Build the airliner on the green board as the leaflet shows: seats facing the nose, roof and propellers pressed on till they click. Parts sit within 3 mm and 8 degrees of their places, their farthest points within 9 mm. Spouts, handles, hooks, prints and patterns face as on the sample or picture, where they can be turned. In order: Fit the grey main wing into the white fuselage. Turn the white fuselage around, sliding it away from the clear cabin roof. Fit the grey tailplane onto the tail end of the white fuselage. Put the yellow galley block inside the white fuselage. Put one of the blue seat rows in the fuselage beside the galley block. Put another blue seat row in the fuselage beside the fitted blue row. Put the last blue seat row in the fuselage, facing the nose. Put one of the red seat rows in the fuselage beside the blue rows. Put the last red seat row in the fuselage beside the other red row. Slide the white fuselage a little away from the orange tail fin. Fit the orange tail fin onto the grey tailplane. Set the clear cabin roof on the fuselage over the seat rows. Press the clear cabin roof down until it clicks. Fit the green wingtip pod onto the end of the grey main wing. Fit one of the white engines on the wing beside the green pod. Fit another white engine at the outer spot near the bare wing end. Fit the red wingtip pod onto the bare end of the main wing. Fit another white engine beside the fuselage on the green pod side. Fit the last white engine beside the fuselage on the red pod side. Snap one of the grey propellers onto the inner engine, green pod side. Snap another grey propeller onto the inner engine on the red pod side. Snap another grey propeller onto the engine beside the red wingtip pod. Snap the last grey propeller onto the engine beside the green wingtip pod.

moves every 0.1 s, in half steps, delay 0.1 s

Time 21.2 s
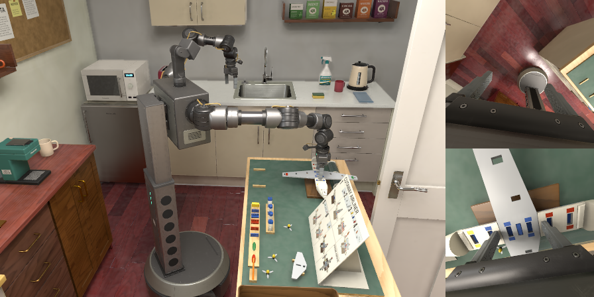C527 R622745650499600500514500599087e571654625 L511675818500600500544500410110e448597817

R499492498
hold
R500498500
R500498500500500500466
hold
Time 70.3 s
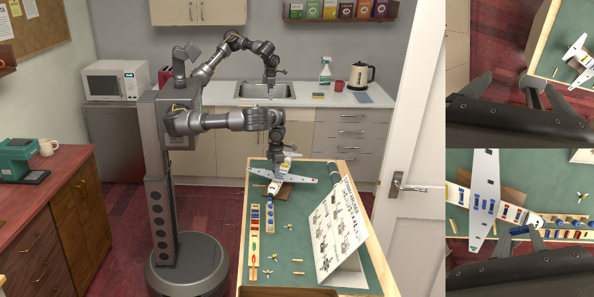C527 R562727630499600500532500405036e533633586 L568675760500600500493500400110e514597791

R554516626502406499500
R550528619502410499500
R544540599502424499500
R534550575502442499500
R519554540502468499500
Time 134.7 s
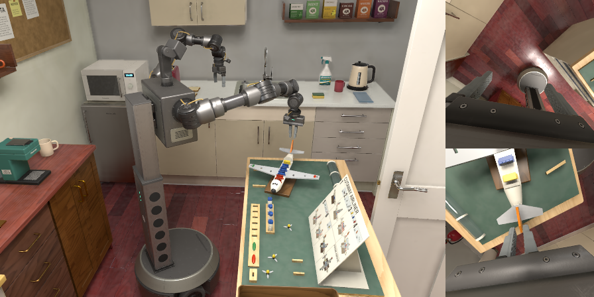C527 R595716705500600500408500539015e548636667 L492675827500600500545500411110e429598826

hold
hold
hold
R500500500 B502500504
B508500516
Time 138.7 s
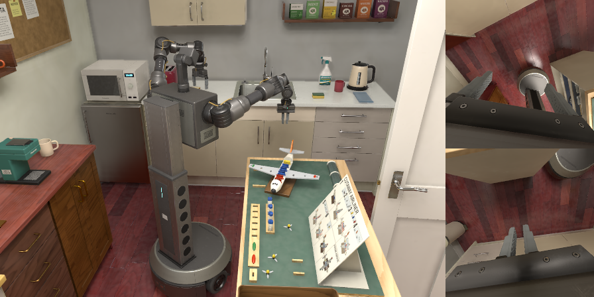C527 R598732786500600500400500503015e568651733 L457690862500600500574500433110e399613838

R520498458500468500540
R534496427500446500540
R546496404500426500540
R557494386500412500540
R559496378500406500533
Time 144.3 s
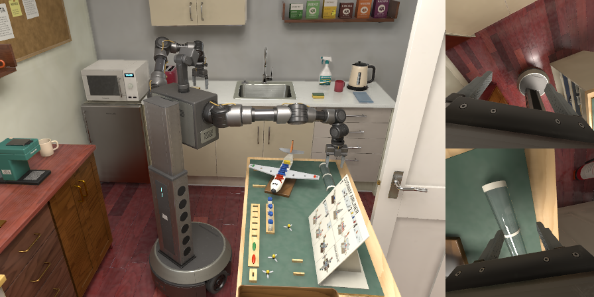C527 R649750675500600500599500488068e590666666 L457690862500600500574500433110e400613838

R474470483500496500500
R461456472500494500500
R455458470500494500500
R465482476
R481510488
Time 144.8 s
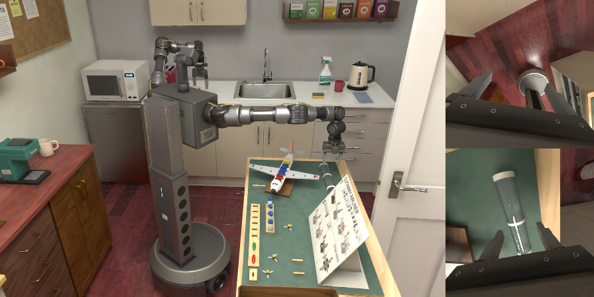C527 R642742669500600500600500492068e586661648 L457690862500600500574500433110e400613838

R494518497
hold
R500502500
hold
hold
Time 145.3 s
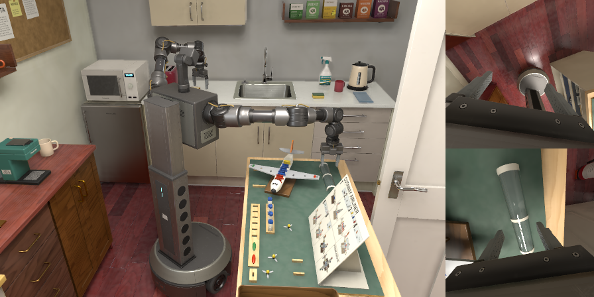C527 R641745669500600500600500492068e586662647 L457690862500600500574500433110e400613838

R500516500500496500500
R500534500
R499554498503496501500
R500564500
R499568498
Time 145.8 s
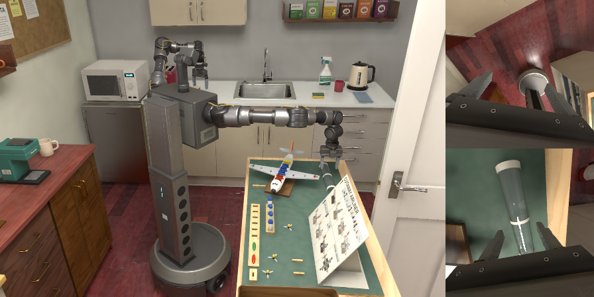C527 R640752669500600500600500494068e586666648 L457690862500600500574500433110e400613838

R500562500
R500548500
R501532502499500498500
hold
R500504500
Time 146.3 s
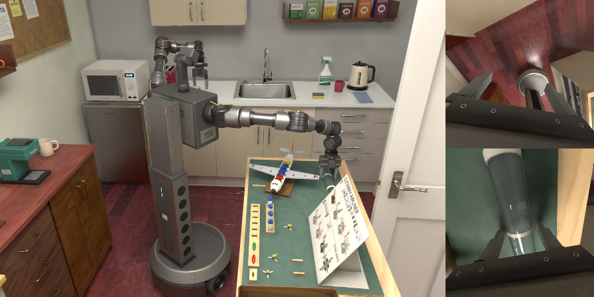C527 R640765669500600500600500494068e587671650 L457690862500600500574500433110e400613838

hold
R499500498500500500477
hold
hold
hold
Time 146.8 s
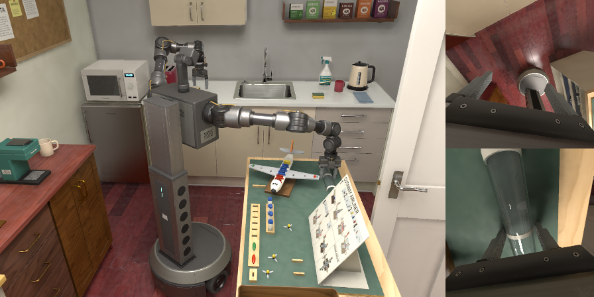C527 R640765668500600500600500494054e587671649 L457690862500600500574500433110e400613838

hold
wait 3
R500480500
R499460503
R495432507
R487412514
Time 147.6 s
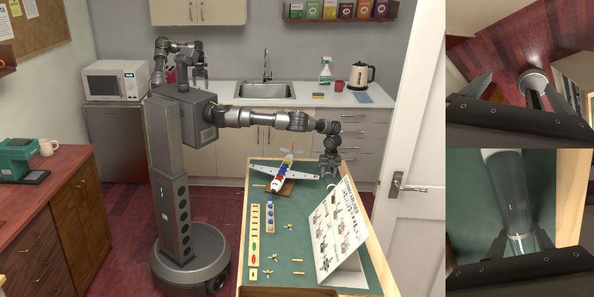C527 R640760669500600500600500494053e586668648 L457690862500600500574500433110e400613838

R473398529
R459394545e489448481
R446398559e489442488
R440404567e490434499
R434412573e490428510
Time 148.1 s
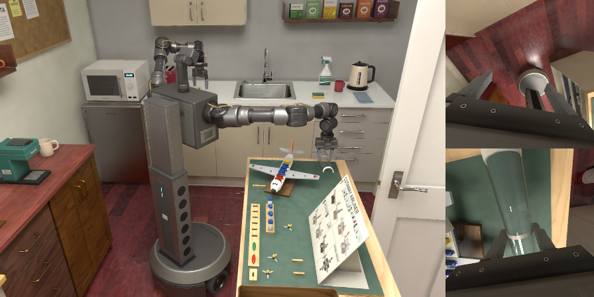C527 R632735679501600500600499494053e583655643 L457690862500600500574500433110e400613838

R430418579e489426518
R427426581e490430527
R423432586e491436533
R421440587e492440542
R419448591e493446548
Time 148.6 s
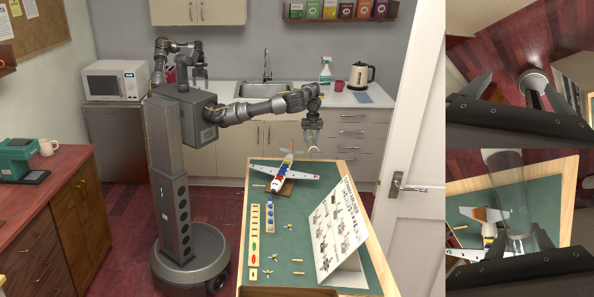C527 R613715701501600500600499494053e581638649 L457690862500600500574500433110e400613838

R419460588499500503500e496456553
R425472582e499466554
R441482566e498476545
R458492547e498484533
R477498525
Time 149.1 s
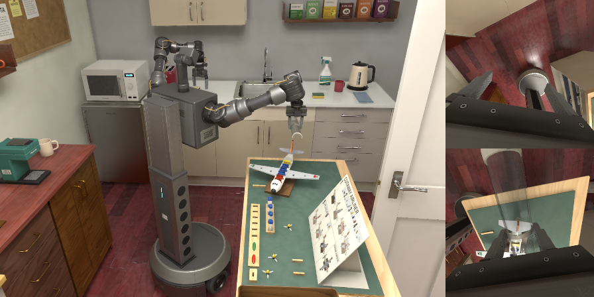C527 R598708717501600499600499494053e580630661 L457691862500600500574500433110e400613838

hold
R498500501
hold
hold
B500500498
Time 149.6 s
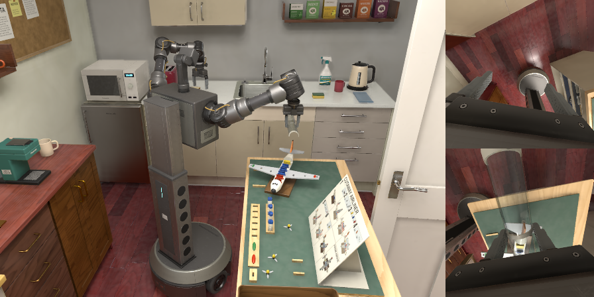C527 R596708720500600500600500494053e580629662 L457690862500600500574500433110e400613838

B500500492
B500500484
B500500475
R501500495 B500500467
L503500498 B500500458
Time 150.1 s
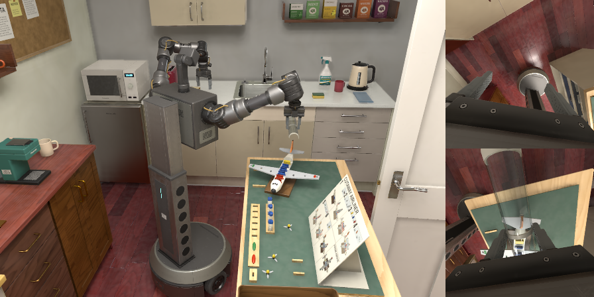C527 R596708705500600500599500486053e577629651 L471691860500600500568500427110e409613840

B500500452
B500500446
L502498499 B500500439
R499500498 B499500433
B499500430
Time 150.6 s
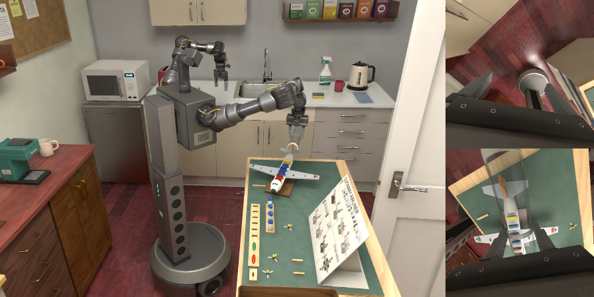C527 R593708673500600500594500466053e561630622 L502691850500600500552500415110e440613842

B500500426
R499498498 B500500423
L500500500 B499500421
B499500419
B500500419
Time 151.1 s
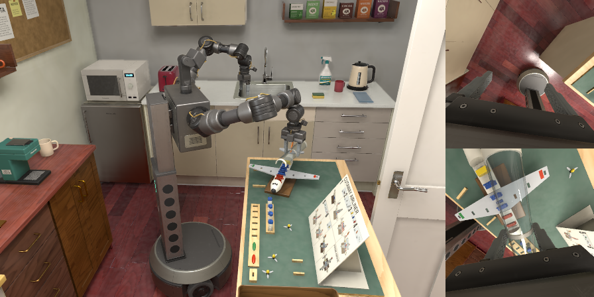C527 R574708623500600500578500437053e531630588 L545691820500600500521500402110e480613835

B500500420
B499500420
B499500424
B500500427
B500500431
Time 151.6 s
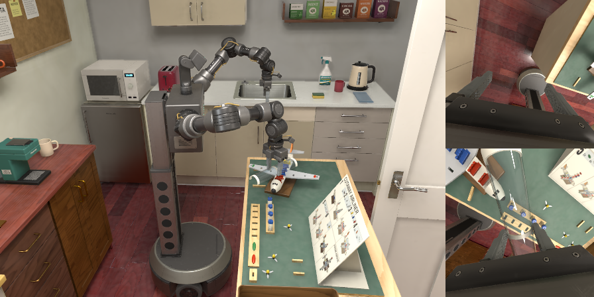C527 R544708586500600500556500417053e492630565 L573690783500600500492500400110e516613816

B499500436
B499500440
B500500447
R499498503 B500500454
L499500503 B500500461
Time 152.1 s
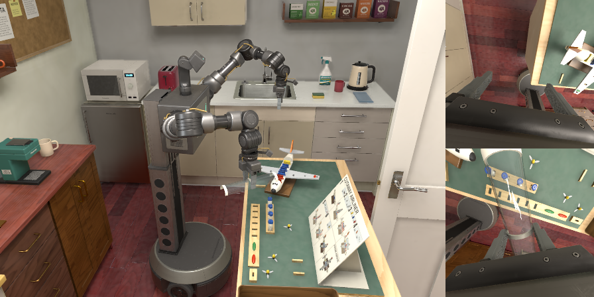C527 R519708568500600500539500408053e460630556 L585690755500600500473500404110e538613796

B500500469
R501498502 B500500478
L500500504 B499500486
R502498503 L499500505 B499500494
hold
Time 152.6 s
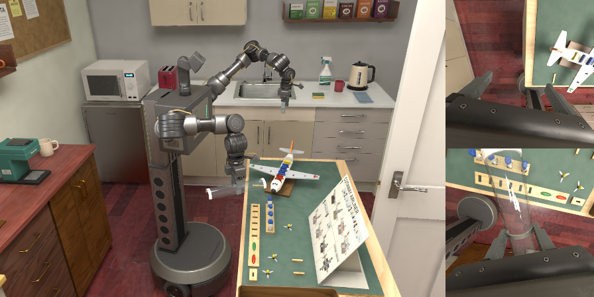C527 R508708562500600500532500405053e449630555 L589690744500600500466500406110e545613788

hold
hold
hold
hold
hold
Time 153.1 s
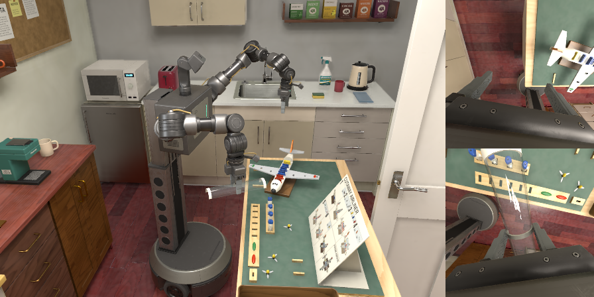C527 R509708562500600500532500405053e449630555 L589690744500600500466500406110e544613788

hold
hold
R512502516500496500500
R524504534500492500500
R542506561500484500500
R558508584500478500500
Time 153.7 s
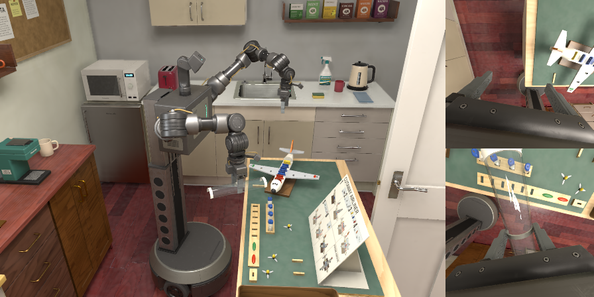C527 R512709566500600500536500407053e454629557 L588690744500600500466500406110e544613788

R570512601500474500500
R574514608502472499500e594486550
R576516611502472499500e596488558
R575516609502472499500e594492563
R576518611502472499500
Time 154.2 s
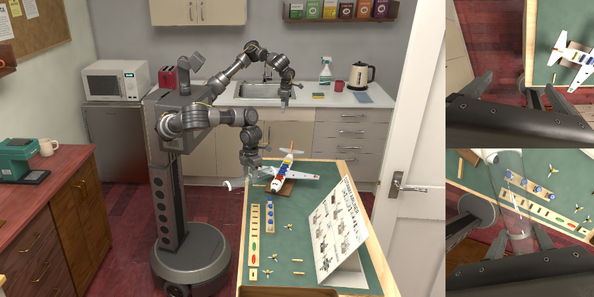C527 R529712592499600500556500417053e478626570 L589690745500600500466500406110e544613788

R576518608499474498500
R576520608499474498500
R576522608501472497500
R574524608502472499500
R574526608502472499500
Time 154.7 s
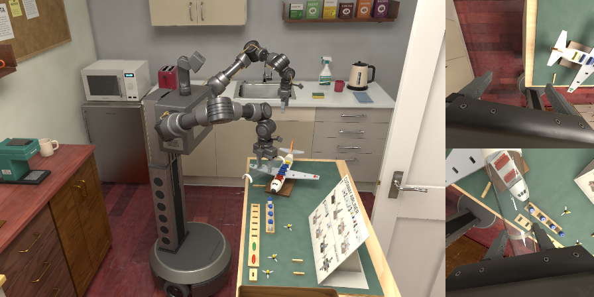C527 R548718619500600500574500433053e500629590 L589691745500600500466500406110e544613788

R574528605500472500500e570520610
R574532605499472498500
R573538606499474498500
R571544602501474497500
R559552582501478497500
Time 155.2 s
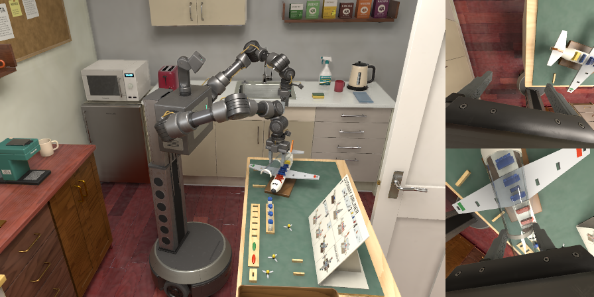C527 R567726646499600500588500452053e516637619 L589690745500600500466500406110e544613788

R545558562501484497500
R526558533499492498500
R511548512
R502528499
R498510497
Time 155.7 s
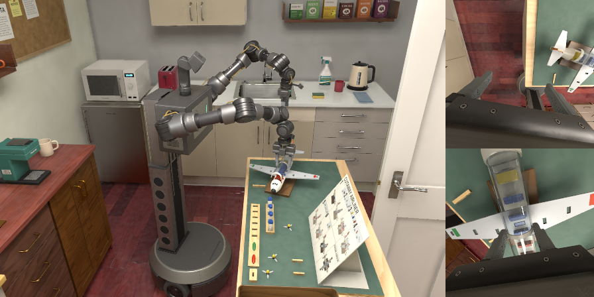C527 R575739657500600500592500461053e521647630 L589691745500600500466500406110e544613788

hold
hold
hold
R499508498501498502500
R499516498
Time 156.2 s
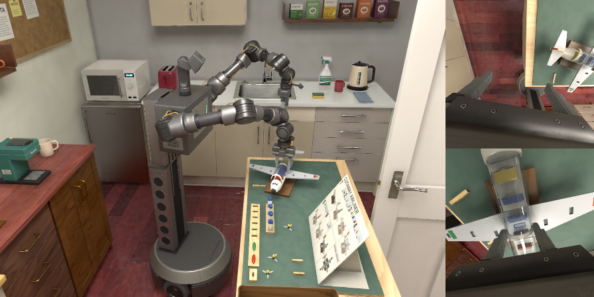C527 R575740657500600500592500461053e522648630 L589690745500600500466500406110e544613788

R499520498
R499518498
R499516498
R500516500
R498514501
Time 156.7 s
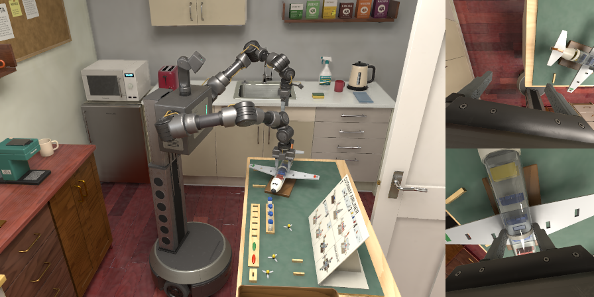C527 R575745656500600500592500462053e522651630 L589690745500600500466500406110e544613788

R498514501
hold
hold
hold
R497518499
R496526500
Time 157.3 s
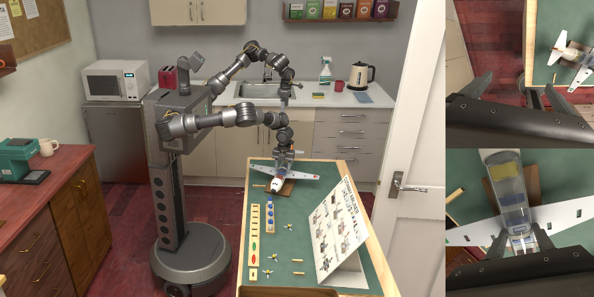C527 R575745656500600500592500462053e522651630 L588690745500600500466500406110e544613788

R493534500499500503500e505530497
R491540501500500504500e506538494
R491542501e506536499
Re504522502
hold
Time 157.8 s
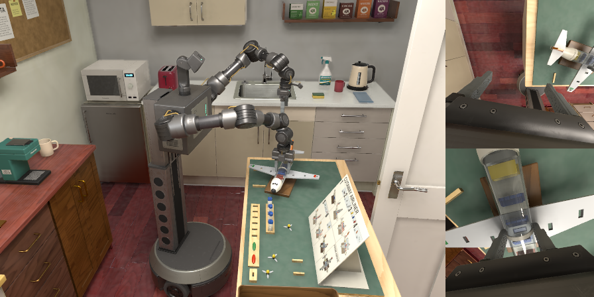C527 R574746656501600500592499461053e523653629 L588690745500600500466500406110e545613789

hold
hold
R496518500
R498502501501498506510
R498500501
R498500501
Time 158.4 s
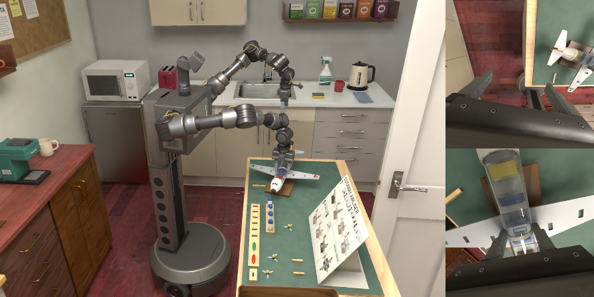C527 R575746656500600500592500462058e523653630 L588691744500600500466500406110e544613788

hold
R500496500
R500482500500500500500
R500462500502500499460
R500440500513500495460
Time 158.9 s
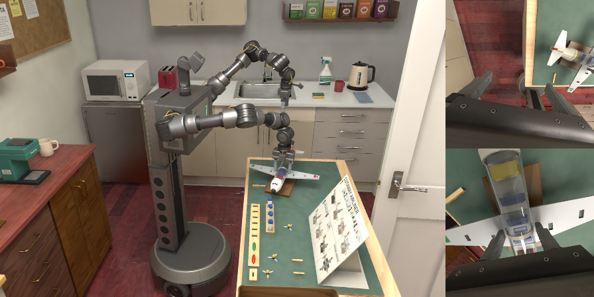C527 R575744657499600500592501462063e522651630 L589690745500600500466500406110e544613788

R500428500524500489460
R501438497538502482460
R501464497545502478465
R501498497537502483500
R502520499521500492500
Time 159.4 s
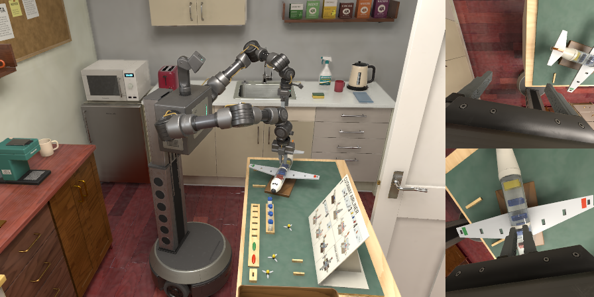C527 R575731656511596526592500461000e515647604 L588690744500600500466500406110e544613788

R500522504508500498500
R501510506
hold
hold
hold
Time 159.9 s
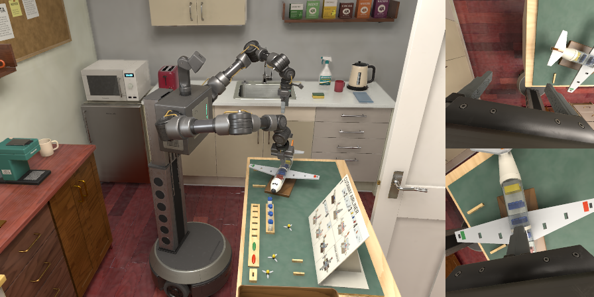C527 R575734657513594531592500461000e515650602 L589690745500600500466500406110e544613788

hold
R500508500
R500514500
R499516498
R499514498
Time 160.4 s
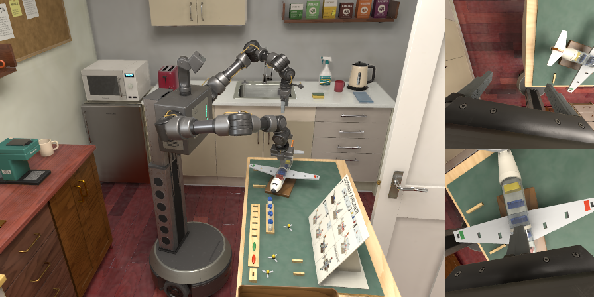C527 R575736657513594531592500461000e515651602 L589690745500600500466500406110e544613788

R499514498
R497514499
R498512501
hold
hold
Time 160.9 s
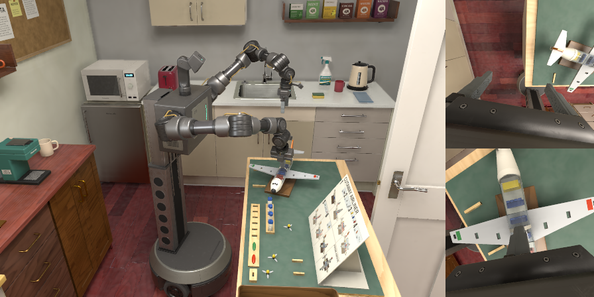C527 R575738656514594531592499461000e515652601 L588690745500600500466500406110e544613788

R497516499499500503500
R496522500
R495528499499500505500
R493534500
R493538500
R491544501499500505500
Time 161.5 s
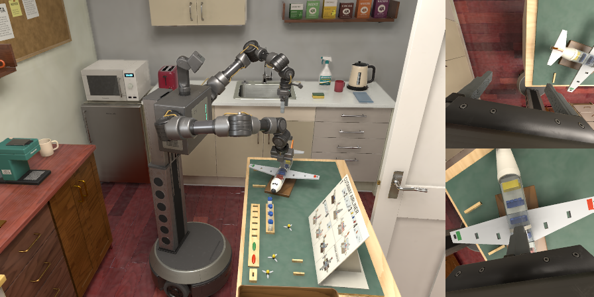C527 R575738656514594531592500461000e516653602 L588690745500600500466500406110e544613789

hold
hold
hold
R491522501 L505506481498508501500
R490502499 L504514459495520503460
R489472497500500507500 L503524429490534503460
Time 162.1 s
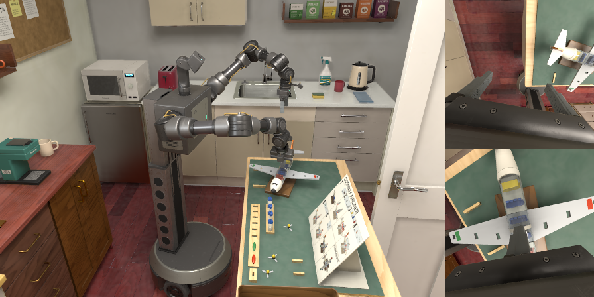C527 R575738656513594530592500461000e516652602 L588691743500600499463499407110e545614787

R484444488500506507529 L497528407486546504460
R479436459499526510500 L491532389482554501460e529518451
R469450426500548516500 L491538380479560500460e534530448
R461470396501566522500 L495544376478562499460e541544446
R455486378501576525500 L499548374477562497460e539546443
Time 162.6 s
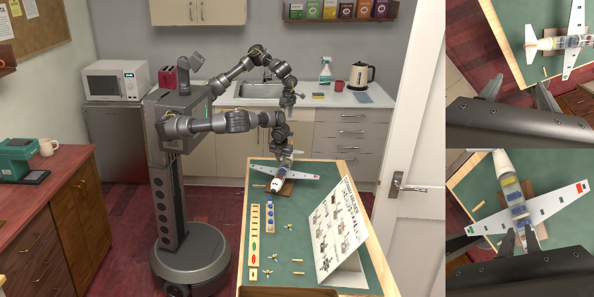C527 R569727646511595528581508441029e509645593 L587699718495599487427487433054e553621775

R452496369499582526500 L499550374476562495460
R448500371498584524500 L497548375475560493467
R446504372498586524500 L496550377476560491500
R448508371497586523500 L497552379475558489500
R450514370496586521500e445504444 L497556379474556487500e516548428
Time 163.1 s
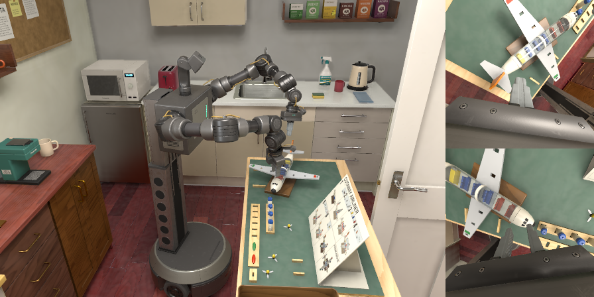C527 R557726614508598521519519404029e495647573 L587711687489595472403483482000e560632757

R451516371495586519500e444494451 L496560382474556487500e513550426
R449516372495586519500e446498455 L497566386473554486500e510558425
R449518372496586516500e449500460 L497570395475550485500
R449522372495584515500e451502464 L499576418480538486500
R451524371494584513500e456508468 L499576443485526490500
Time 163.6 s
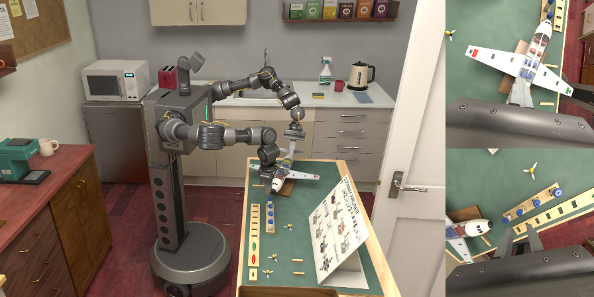C527 R545730582505599513446513417029e481647562 L586727659483590459404495529000e563646738

R450530374493584511500 L500568472
R451532376492584509500 L502552492496504498500
R451538378492582509500 L503528501
R453542382492580507500
R459552392491574505500
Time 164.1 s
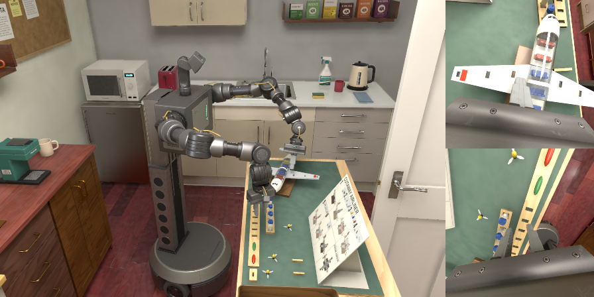C527 R532738551502600505404503473029e472654555 L586740654482588456407500537000e564654735

R466558409493562504500
R479558443495538503500 L500500500
R490548475497516502500
R500528496
R500510500499500498500
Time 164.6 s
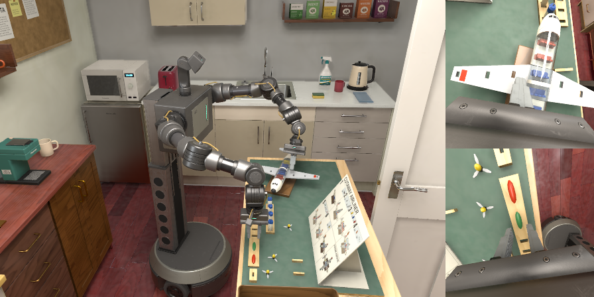C527 R526751535499600500401499510029e472662554 L586740653483588456407500537000e564654735

hold
hold
hold
R503514501
R505528501
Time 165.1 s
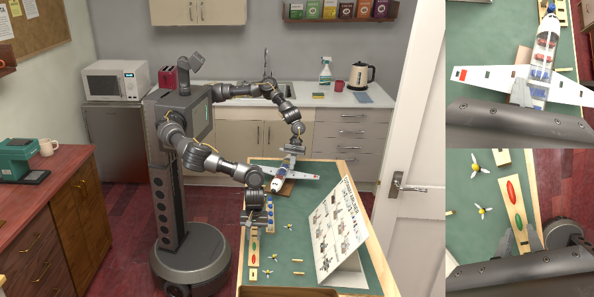C527 R526752535501600500401501510029e471663553 L586740653483588456407500537000e564654735

R504542502499500503500
R501546502
R500542500e512518505
R500530500
R500514500
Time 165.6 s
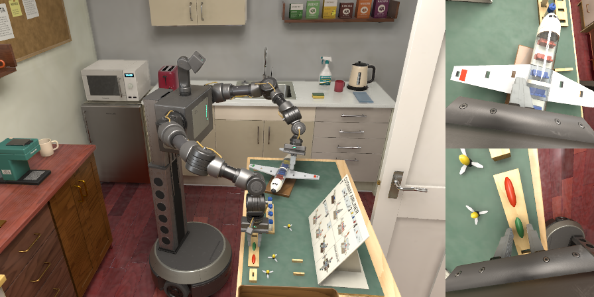C527 R527762535499600500401499510029e475668555 L586740653483588456407500537000e564654735

hold
hold
R500500500499500498479
hold
hold
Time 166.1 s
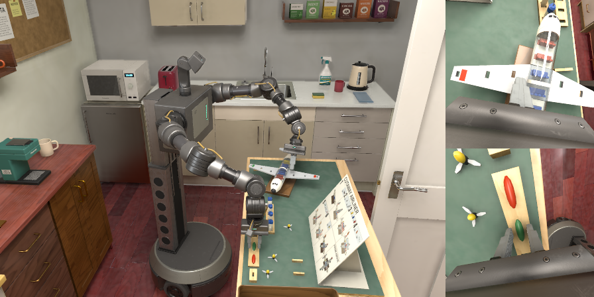C527 R527763535500600499401500510016e474668554 L586740653483588456407500537000e564654735

hold
hold
hold
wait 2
R498480501
R499462505
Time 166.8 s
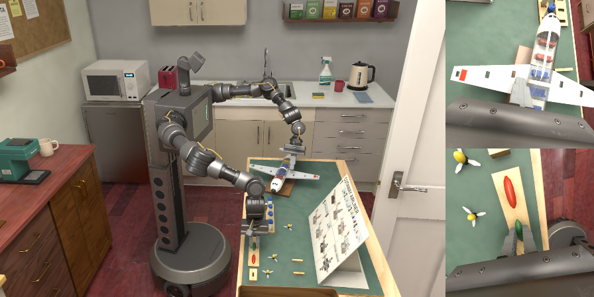C527 R527761535500600499401500510013e474668554 L586740653482588456407500537000e564654735

R502446527500502500500
R503442556501504502500
R504442588501506502500
R507446607e494460501
R507452621500506500500e505454509
